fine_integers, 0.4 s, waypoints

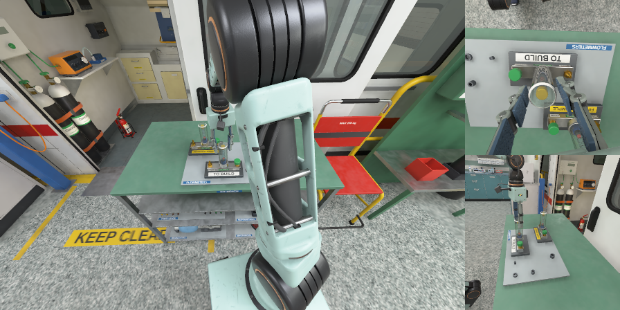R 497 49 173, 0 0 -100, -11 99 0, 51. Camera -1 117 629, 69 -16 -71, -22 -98 0
49691,4866,17266,-1706,31349,6,5068

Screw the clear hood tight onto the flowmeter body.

49661,4789,17154,-8645,30187,13,5070
